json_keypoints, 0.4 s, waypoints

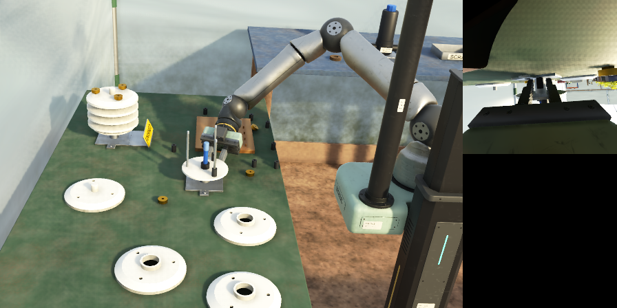R 85 573 21, -83 30 -47, -34 -94 0, 26. Base. Camera -1235 608 774, 88 -6 -47, -3 -100 6
{"arm": {"points": [184.7, 536.7, 77.8, 93.1, 594.3, 21.2, 77.4, 551.2, 21.2]}, "base": [0.0, 0.0, 0.000]}

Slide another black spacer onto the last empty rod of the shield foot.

{"arm": {"points": [186.8, 536.6, 78.6, 90.7, 581.5, 21.7, 83.9, 562.7, 21.7]}, "base": [0.2, -0.1, 0.000]}
